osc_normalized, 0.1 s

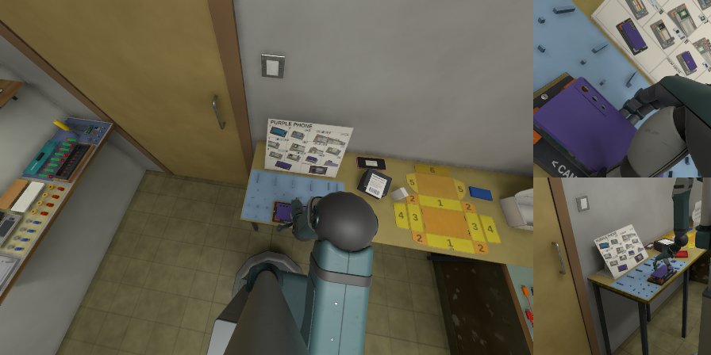R 24 451 43, 1 0 -100, -7 100 0, 71, tips 15 2 125, 21 88 125, 4 88 126. Base. Head 100 66. Camera -71 232 908, -7 40 -91, 98 18 0

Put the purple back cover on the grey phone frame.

[0.001, 0.000, -0.019, 0.000, 0.000, 0.000, -0.16, 0.000, 0.000, 0.000, 0.000, 0.000, 0.000, 0.000, 0.000, 0.000, 0.000, 0.000, 0.000, 0.000, 0.000]
